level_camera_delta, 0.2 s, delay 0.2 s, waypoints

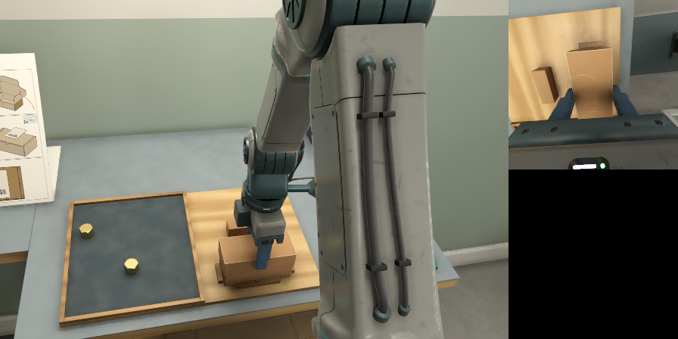R 60 636 531, -1 100 0, 23 0 -97, 58. Base. Camera 1509, 6 65 76, 100 -9 0

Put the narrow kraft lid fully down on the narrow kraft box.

R500511500500500500497 B500500500
